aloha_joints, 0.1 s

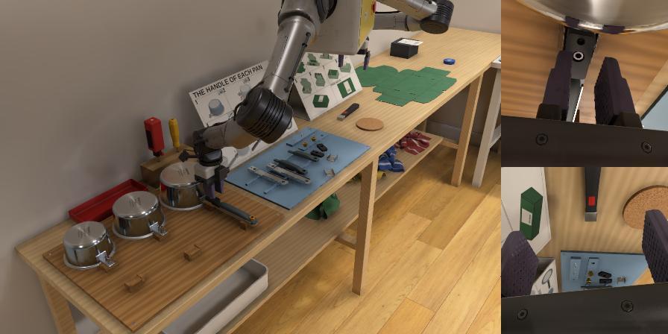R joints -67 18 47 133 57 -84 -105, 29 -464 182, 1 14 -99, -100 6 0, 94. L joints -10 67 -35 112 47 -62 19, 266 417 63, 0 0 -100, -34 -94 0, 23. Torso joints 591. Base. Camera -321 1497 865, 34 -79 -51, -93 -37 -4
[-0.182, 1.162, -0.608, 1.947, 0.813, -1.076, 0.328, 0.25, -1.163, 0.316, 0.812, 2.326, 0.996, -1.467, -1.826, 1.00, 0.591, 0.000, 0.000, 0.000]

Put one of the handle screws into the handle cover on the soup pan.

[-0.177, 1.129, -0.619, 2.058, 0.746, -1.172, 0.425, 0.25, -1.163, 0.317, 0.813, 2.325, 0.997, -1.467, -1.826, 1.00, 0.590, 0.000, 0.000, 0.000]
